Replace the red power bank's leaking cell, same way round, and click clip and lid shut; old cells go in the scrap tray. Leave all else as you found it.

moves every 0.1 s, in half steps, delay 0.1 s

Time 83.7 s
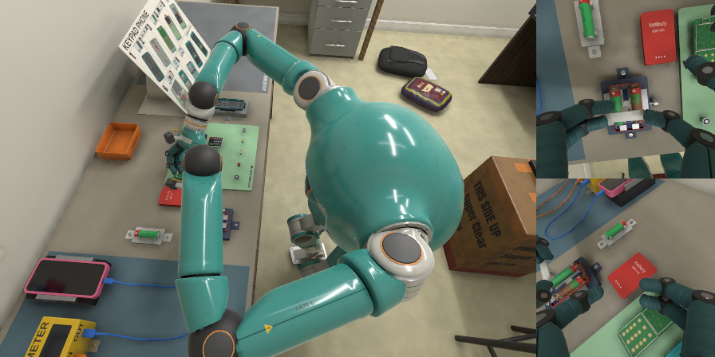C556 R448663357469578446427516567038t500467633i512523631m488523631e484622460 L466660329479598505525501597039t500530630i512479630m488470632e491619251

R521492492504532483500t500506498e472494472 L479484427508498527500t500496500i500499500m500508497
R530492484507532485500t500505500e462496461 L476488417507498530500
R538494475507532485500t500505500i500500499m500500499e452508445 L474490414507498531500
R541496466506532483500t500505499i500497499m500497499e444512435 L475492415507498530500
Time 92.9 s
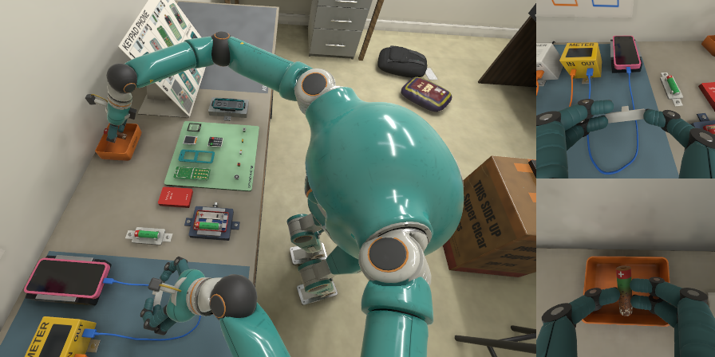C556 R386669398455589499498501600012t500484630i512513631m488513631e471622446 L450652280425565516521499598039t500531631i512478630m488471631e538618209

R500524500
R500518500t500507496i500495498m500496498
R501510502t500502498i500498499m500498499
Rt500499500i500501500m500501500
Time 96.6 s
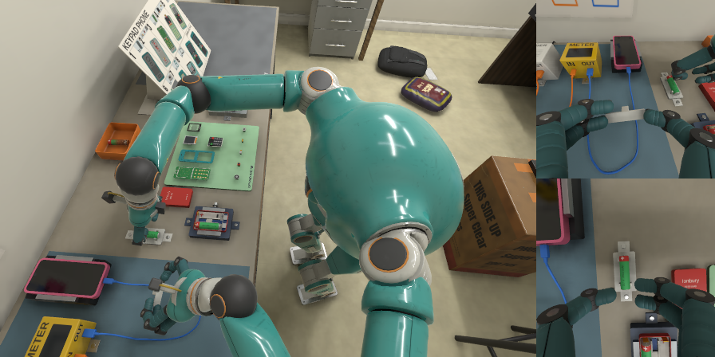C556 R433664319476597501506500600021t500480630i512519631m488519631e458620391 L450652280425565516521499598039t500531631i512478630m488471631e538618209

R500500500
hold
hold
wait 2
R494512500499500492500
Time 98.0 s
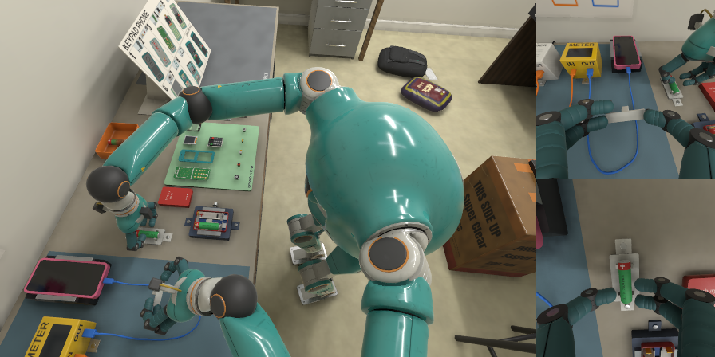C556 R428674319499600500506500600021t500480630i512519631m488519631e459625387 L450652280425565516521499598039t500531631i512478630m488471631e538618209

R496522501499500498500
R500520500
R500514500
hold
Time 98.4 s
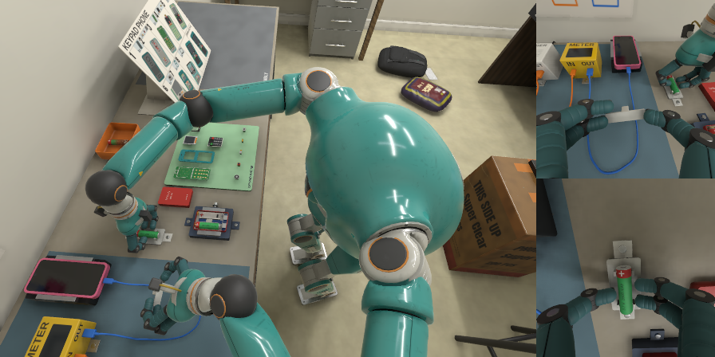C556 R428678319501600499506501600021t500480630i512519631m488519631e459627387 L450652280425565516521499598039t500531631i512478630m488471631e538618209

hold
Rt500506500i500496500m500495500
Rt500507500i500495500
Ri500495500m500495500
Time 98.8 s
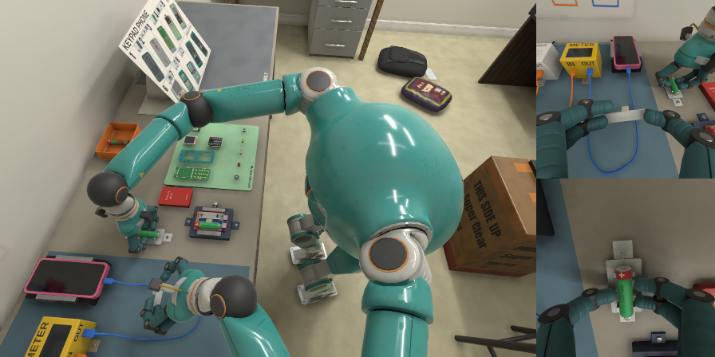C556 R428678319500600499506501600015t500484630i512516631m488516631e459627387 L450652280425565516521499598039t500531631i512478630m488471631e538618209

Rt500499500i500495500m500499500
Rt500500498i500498498m500498498
Rt500504496i500497497m500495497
Rt500508495i500496497m500494497
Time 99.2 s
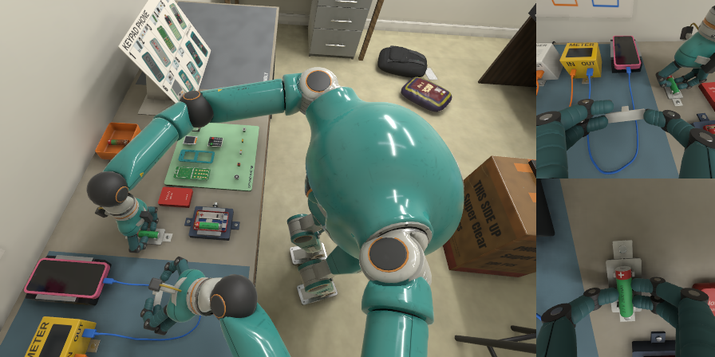C556 R428678319500600499506501600013t500484629i512514630m488514630e459627387 L450652280425565516521499598039t500531631i512478630m488471631e538618209

hold
Ri500495498
Rm500494498
Rt500507496
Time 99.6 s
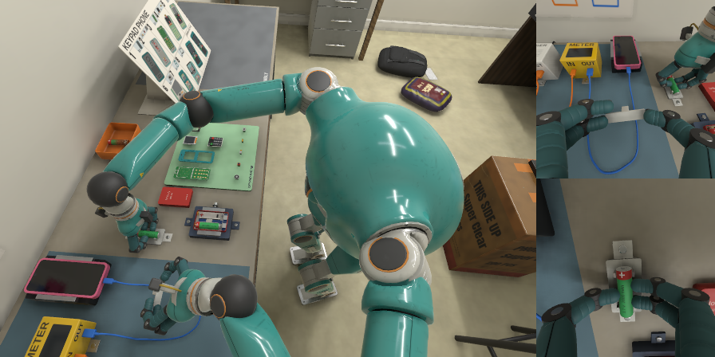C556 R428678319500600499506501600012t500485629i512514630m488514630e459627387 L450652280425565516521499598039t500531631i512478630m488471631e538618209

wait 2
R500498500
R500496500
R500492500
R500488500
R500482500
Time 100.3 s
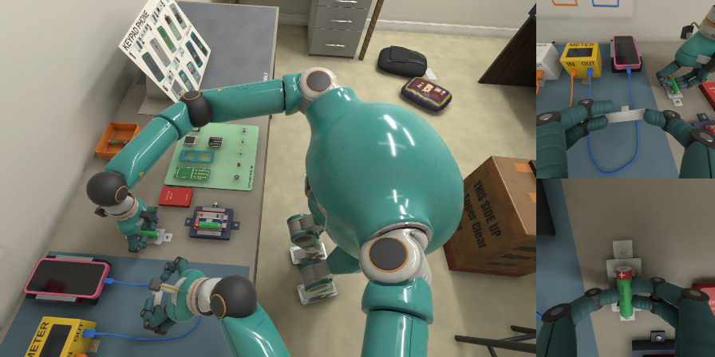C556 R428677319500600499506501600012t500485629i512514630m488514630e459627387 L450652280425565516521499598039t500531631i512478630m488471631e538618209

R500476500
R500464500501500504500
R504456500502500510500
R526452507502500516500
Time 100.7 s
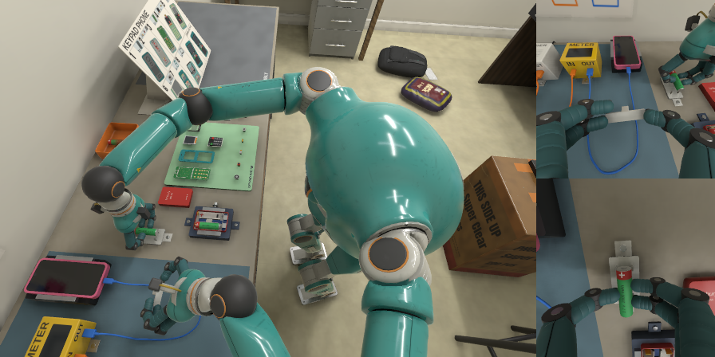C556 R428671319498600500506500600012t500485629i512514630m488514630e459622387 L450652280425565516521499598039t500531631i512478630m488471631e538618209

R549456516501500521500
R570474523501500521500
R585494528501500519500e498476548
R590504530498500511500e501478553
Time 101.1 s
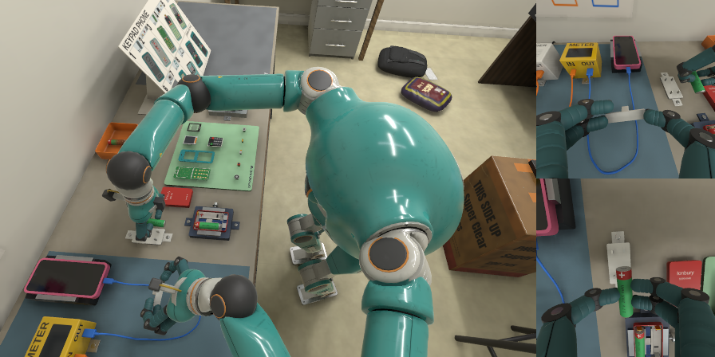C556 R440663323482598500506501600012t500485629i512514630m488514630e458618398 L450652280425565516521499598039t500531631i512478630m488471631e538618209

R588504529492500501500
R579504528488500492500
R569502525487498488500
R557502521487498488500
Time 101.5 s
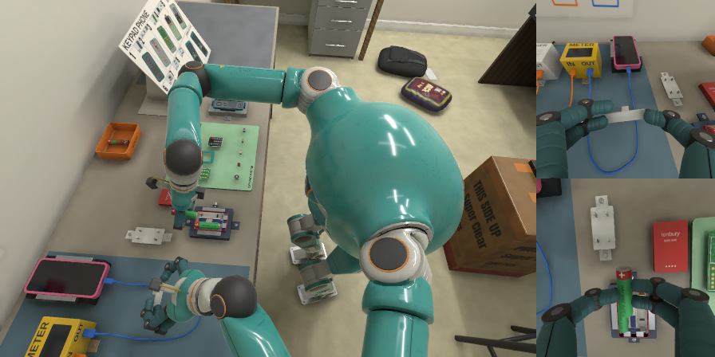C556 R458664330482598494506508600012t500485629i512514630m488514630e458619408 L450652280425565516521499598039t500531631i512478630m488471631e538618209

R547502517490500489500
R534502511492500490500
R524500508495500493500
R513500506497500497500
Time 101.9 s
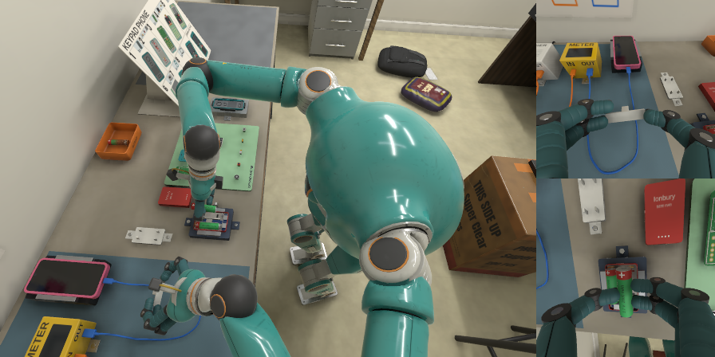C556 R467664333489598486506515599012t500485629i512514630m488514630e459621414 L450652280425565516521499598039t500531631i512478630m488471631e538618209

R504500500
hold
hold
R500500500
hold
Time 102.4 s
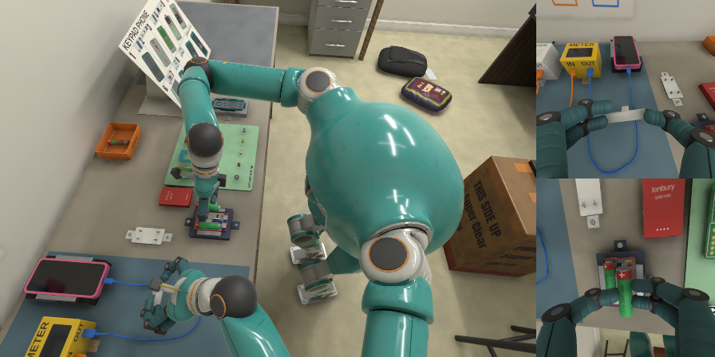C556 R468664334489598485506516599012t500485629i512514630m488514630e459621414 L450652280425565516521499598039t500531631i512478630m488471631e538618209

hold
R498512501500498500500
R498524501501496502500
R498526501
R500522500
R500520500
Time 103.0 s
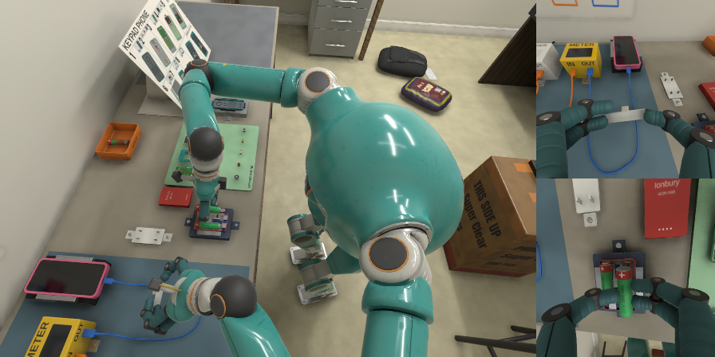C556 R468669334489598485504515599012t500485629i512514630m488514630e459624415 L450652280425565516521499598039t500531631i512478630m488471631e538618209

R500516500
R503508501
R504504500
R504502500
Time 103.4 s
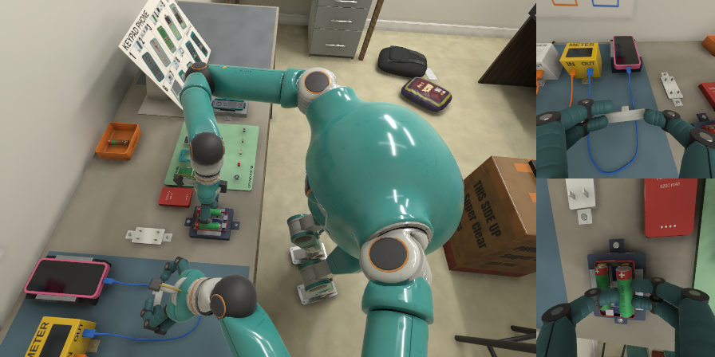C556 R468672334489598485504515599012t500485629i512514630m488514630e459626415 L450652280425565516521499598039t500531631i512478630m488471631e538618209

R504502499
R502506499499500498500t500508496m500493496
R502510499
R500512500500500494500
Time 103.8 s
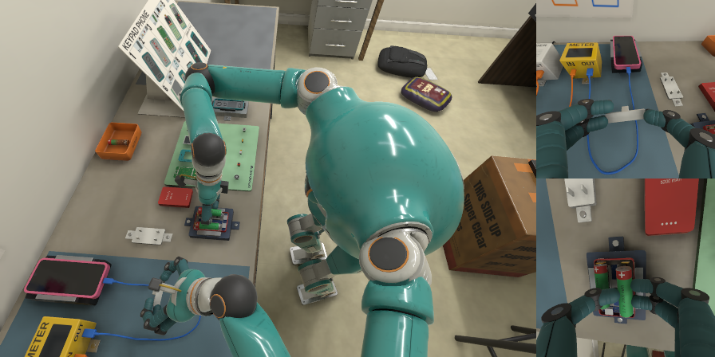C556 R469673334489598485504516599012t500485629i512514630m488514630e459626415 L450652280425565516521499598039t500531631i512478630m488471631e538618209

R498512501500500489500
R496510501500500487500
R496506501498500490500
R498504501498500494500
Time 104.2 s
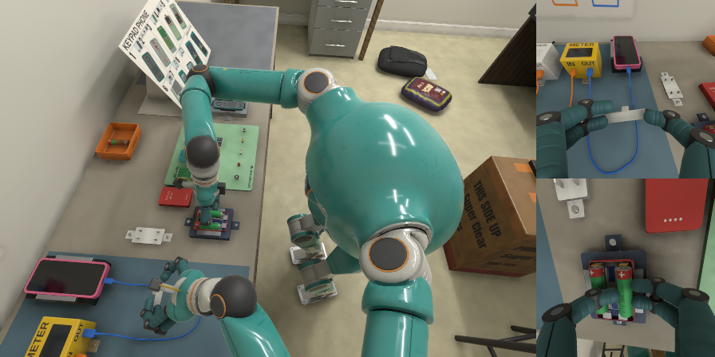C556 R468675334497599485505515599012t500485629i512514630m488514630e460628417 L450652280425565516521499598039t500531631i512478630m488471631e538618209

hold
hold
Rt500504498i500497499m500497499
Rt500500499i500499500m500499500
Rt500498500i500502500m500501500
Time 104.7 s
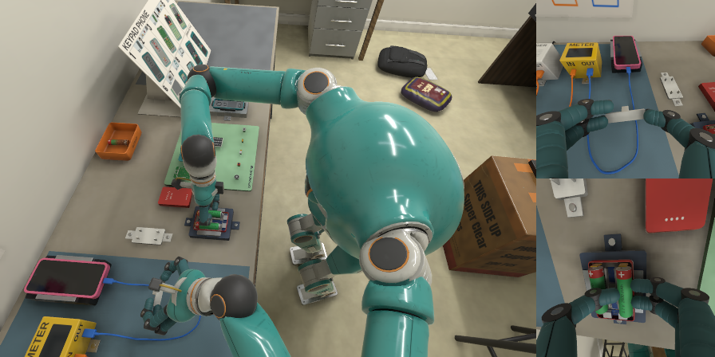C556 R468675334499599484506516599012t500484629i512514630m488514630e460629417 L450652280425565516521499598039t500531631i512478630m488471631e538618209

Rt500497500i500503500m500503500
Ri500504500m500504500
Rt500498500
Rm500503501
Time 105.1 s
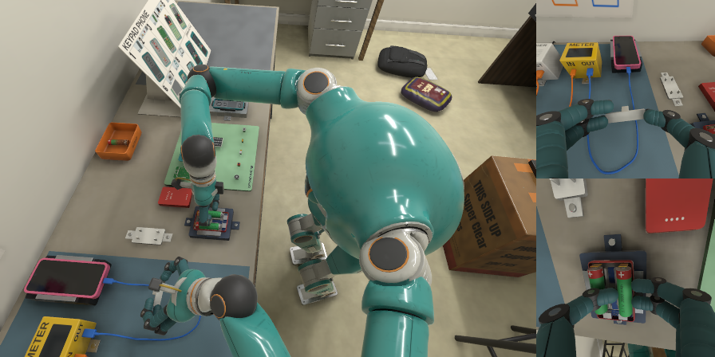C556 R468675334498599484506516599017t500482629i512516629m488515629e460629417 L450652280425565516521499598039t500531631i512478630m488471631e538618209

hold
R500494500t500499500
R500482500502500499500
R499470498501496502500
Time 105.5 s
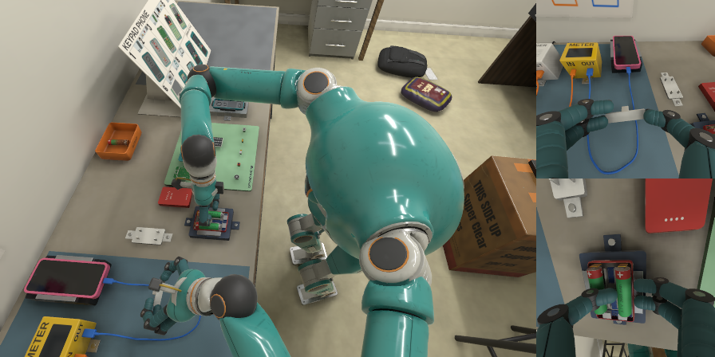C556 R468674334499599484506516599019t500481629i512517630m488518630e460628417 L450652280425565516521499598039t500531631i512478630m488471631e538618209

R499466498498492505500
R499464503495486508500t500492501i500509501m500509501
R498466507493480511500t500484503i500517505m500517504
R495472515493476515500t500482510i500524516m500524516
